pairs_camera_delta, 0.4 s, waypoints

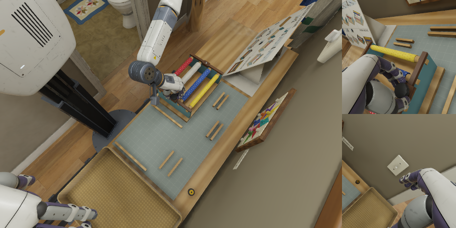R -174 129 256, 2 37 93, 90 41 -18, 96, tips 15 -12 123, 21 106 124, 4 106 125, -13 107 122, -28 104 102. L 12 -78 743, 1 36 93, -97 23 -8, 22, tips 16 -28 124, 24 -65 125, 7 -65 125, -10 -40 61, -21 -39 56. Base. Camera 802, -2 -37 -93

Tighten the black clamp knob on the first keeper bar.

R: position x=+0 y=+0 z=+0 thumb thumb_x=+0 thumb_y=+0 thumb_z=+0 | L: position x=+1 y=-1 z=-1 rotation rx=+0.6 ry=+20.3 rz=+51.3 grip=-14 thumb thumb_x=+0 thumb_y=-18 thumb_z=-5 index index_x=-1 index_y=+8 index_z=-2 middle middle_x=+0 middle_y=+9 middle_z=-3 ring ring_x=+0 ring_y=+0 ring_z=-3 little little_x=+0 little_y=+0 little_z=-3 | base forward=+0 left=-1 turn_left=+0.0
